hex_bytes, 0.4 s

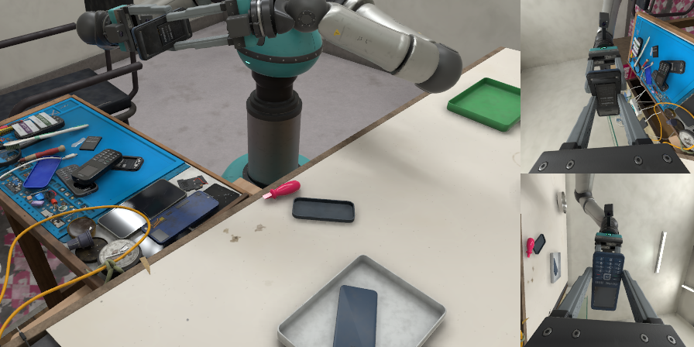R -166 308 830, 80 -20 -56, -17 -98 11, 55. L -146 303 803, -98 19 10, 17 98 -11, 39. Camera 606, 0 61 79, 100 0 0

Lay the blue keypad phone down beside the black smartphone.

8008008008008008006E68077FD80780480A8069FB
